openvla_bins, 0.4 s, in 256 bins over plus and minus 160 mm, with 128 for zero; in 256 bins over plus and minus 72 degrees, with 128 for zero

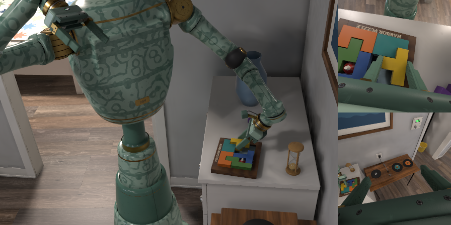R -209 -186 1095, 71 69 -15, -48 32 -82, 110. L 289 121 1676, -51 60 62, 28 -56 78, 50. Base. Camera 1118, -7 -82 -57

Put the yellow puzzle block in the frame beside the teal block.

128 128 128 128 128 128 255 127 133 132 128 128 128 93 128 128 128
